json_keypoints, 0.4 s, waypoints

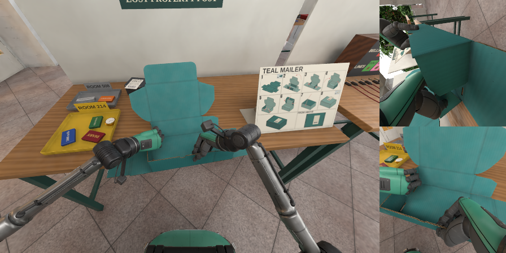R 403 -18 839, -28 51 -82, 96 15 -23, 0, tips 14 32 124, 21 43 123, 5 47 124, -12 48 118, -27 48 109. L 499 156 830, 83 16 -53, -12 99 12, 0, tips 12 -38 122, 21 -50 125, 5 -51 121, -13 -48 122, -28 -50 109. Base. Head 0 39. Camera 141 -1 1280, 68 0 -73, 0 -100 0
{"right": {"points": [436.1, -78.5, 936.6, 393.1, -19.2, 841.0, 412.3, -16.2, 836.4], "thumb": [13.7, 32.4, 123.5], "index": [20.6, 43.3, 123.1], "middle": [4.5, 46.8, 123.7], "ring": [-11.7, 47.9, 117.7], "little": [-27.0, 47.9, 108.6]}, "left": {"points": [399.7, 136.8, 894.1, 498.2, 166.3, 831.4, 500.5, 146.6, 828.9], "thumb": [12.4, -37.6, 122.0], "index": [21.3, -49.7, 125.5], "middle": [4.6, -50.7, 120.6], "ring": [-12.6, -47.5, 121.9], "little": [-27.8, -49.8, 109.3]}, "base": [0.0, 0.0, 0.000], "head": [0.002, 0.682]}

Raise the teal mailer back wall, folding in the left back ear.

{"right": {"points": [440.9, -77.7, 935.3, 398.0, -18.4, 839.7, 417.2, -15.4, 835.0], "thumb": [19.4, 65.6, 108.4], "index": [17.6, 22.3, 110.1], "middle": [4.7, 41.7, 121.2], "ring": [-11.5, 45.1, 116.4], "little": [-26.4, 46.5, 108.0]}, "left": {"points": [404.6, 140.2, 879.1, 501.4, 169.6, 813.8, 503.5, 149.9, 811.1], "thumb": [20.2, -72.9, 101.9], "index": [17.1, -22.7, 110.8], "middle": [4.7, -51.0, 120.5], "ring": [-11.6, -42.6, 118.9], "little": [-27.8, -50.4, 109.3]}, "base": [0.1, -0.1, -0.001]}
